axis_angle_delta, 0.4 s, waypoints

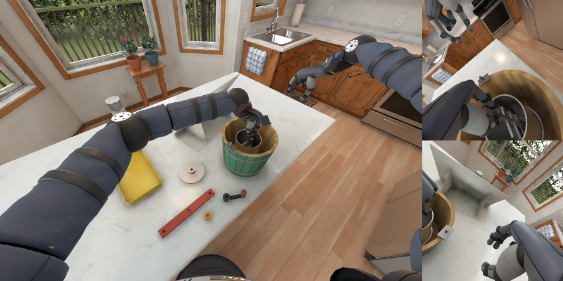R 690 -381 308, 0 0 -100, 82 57 0, 34, tips 15 22 124, 24 71 125, 6 71 125, -10 40 66, -22 39 59. L 587 -189 198, 0 0 -100, -60 80 0, 1, tips 15 -36 124, 23 -50 125, 6 -55 125, -10 -40 58, -21 -40 52. Base. Head -2 48. Camera 129 -3 663, 67 -2 -74, -4 -100 0

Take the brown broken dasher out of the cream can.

right position: -0.1 0.1 0.0; gripper: 3.3; thumb: 0.0 0.0 0.0; index: 0.0 -0.1 0.0; middle: 0.0 -0.1 0.0; ring: 0.0 0.0 -0.1; little: 0.0 0.0 0.0
left position: 0.1 0.0 0.7; rotation: 0.57 -0.78 0.25 0.3; gripper: 0.0; thumb: 0.1 -1.3 -0.5; index: -0.1 0.5 -0.3; middle: 0.0 0.8 -0.4; ring: -0.1 -0.2 -0.2; little: 0.0 -0.2 -0.2
base: 0.0 0.0 0.0
head: -0.2 -0.1
